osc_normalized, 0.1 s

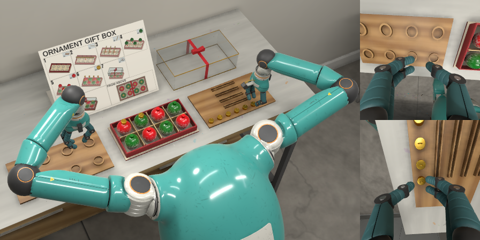R 377 -417 48, 3 0 -100, 100 1 3, 22, tips 0 -20 145, 12 19 147, -12 19 147. L 430 300 132, 1 4 -100, 0 -100 -4, 23, tips 0 21 145, 12 -19 146, -12 -19 147. Base. Camera -585 524 1543, 53 -33 -79, -47 -88 5

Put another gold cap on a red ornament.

[-0.005, -0.001, 0.003, 0.004, 0.000, -0.007, 0.64, 0.000, 0.000, 0.000, 0.000, 0.000, 0.000, 0.000, 0.000, 0.000, 0.000, 0.000, 0.000, 0.000, 0.000, 0.000, 0.64, 0.000, 0.000, 0.000, 0.000, 0.000, 0.000, 0.000, 0.000, 0.000, 0.000, 0.000, 0.000]
